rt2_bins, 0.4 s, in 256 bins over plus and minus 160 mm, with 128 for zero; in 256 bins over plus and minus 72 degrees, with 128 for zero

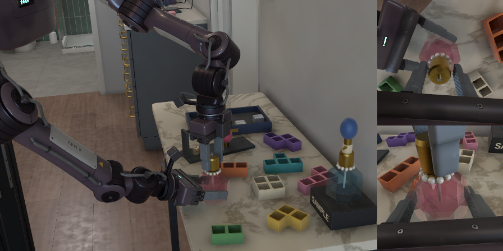R 550 -3 34, 70 63 -34, 67 -75 0, 76. L 550 -3 109, 0 0 -100, 43 90 0, 42. Base. Camera 756 -1039 657, -23 89 -39, 97 22 -5

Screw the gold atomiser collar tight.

0 128 128 128 128 128 128 104 128 128 128 128 127 129 205 128 128 128
